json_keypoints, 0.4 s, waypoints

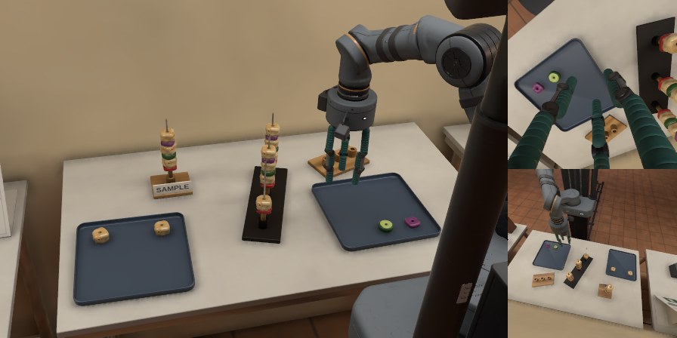R 501 67 169, -1 0 -100, -18 98 0, 50. Base. Camera -481 524 939, 79 -20 -58, -23 -97 2
{"arm": {"points": [501.9, 67.0, 288.7, 507.6, 32.1, 168.8, 495.0, 101.0, 168.7]}, "base": [0.0, 0.0, 0.000]}

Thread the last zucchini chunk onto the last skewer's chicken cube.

{"arm": {"points": [477.1, -45.4, 179.1, 482.7, -81.8, 59.2, 469.7, -9.9, 59.0]}, "base": [-0.1, 0.0, 0.000]}
